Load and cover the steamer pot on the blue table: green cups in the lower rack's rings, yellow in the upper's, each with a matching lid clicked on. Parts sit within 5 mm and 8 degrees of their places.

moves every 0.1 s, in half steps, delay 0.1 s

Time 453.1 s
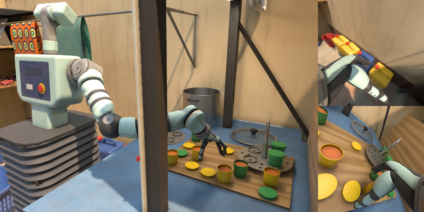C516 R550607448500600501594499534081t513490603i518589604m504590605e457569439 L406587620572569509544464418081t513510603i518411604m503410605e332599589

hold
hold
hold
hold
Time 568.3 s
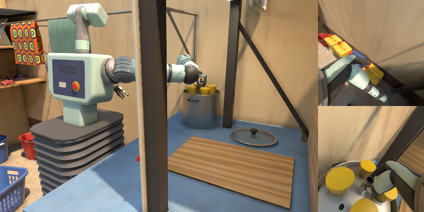C516 R568567600510594532598496479008t513526604i513554605m505538553e536536516 L442588628571570508544464418081t513510603i518411604m503410605e367599596

R495502497500498500500
R497516497500496500500
R496534499500496498500
R496548499500496498500
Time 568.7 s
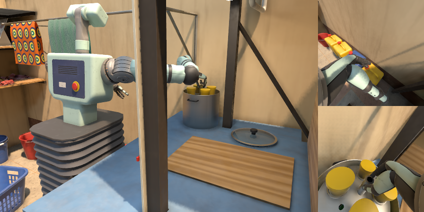C516 R568570600510594532598497480008t513526604i513554605m505538553e536537515 L442588628571570508544464418081t513510603i518411604m503410605e367599596

R497556497500496500500
R497554497500496500500
R495540497
R495524497
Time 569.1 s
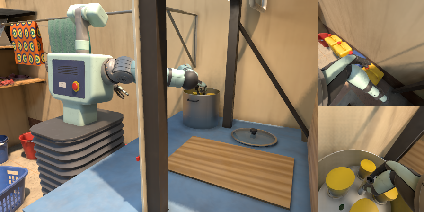C516 R568583600509594532599496483008t513526604i513554605m505538553e535543514 L442588628571570508544464418081t513510603i518411604m503410605e367599596

R495510497
R496502499
R496496499
hold
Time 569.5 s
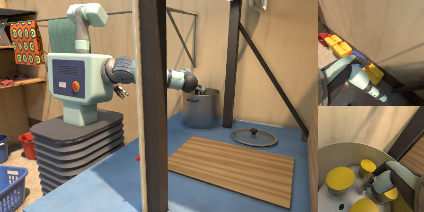C516 R568588600509594533599496484008t513526604i513554605m505538553e535546514 L442588628571570508544464418081t513510603i518411604m503410605e367599596

hold
R498498500t503524490i504476490
R498496500t501509498i501491498
Rt500499500i499500500
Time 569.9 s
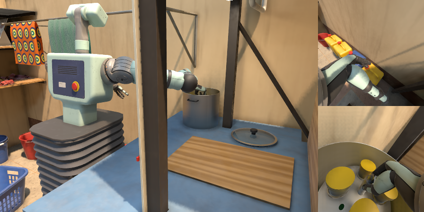C516 R568588600509594533599496484008t514526604i514554605m505538553e534546514 L442588628571570508544464418081t513510603i518411604m503410605e367599596

R498494502i499501500
R496494499t500498500i500502500
R496492499t500498500i500502500
R496482499t500493500i499505500m500500501
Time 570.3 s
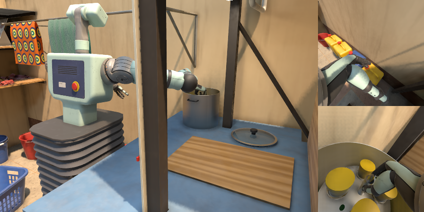C516 R567588600509594533599496484012t513523605i513557606m505538553e534546514 L442588628571570508544464418081t513510603i518411604m503410605e367599596

R496470499t500491500i500508500m500499505
R496452499t500493500m500498506
R498434500i500503500m500499506
R498420500m500500505
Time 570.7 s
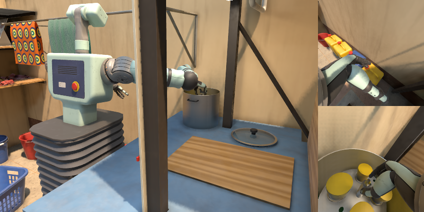C516 R567581600509594533599496484022t513516605i513564606m505536557e535543514 L442588628571570508544464418081t513510603i518411604m503410605e367599596

R496414499m500501504
R496430499
R498454500
R498476500
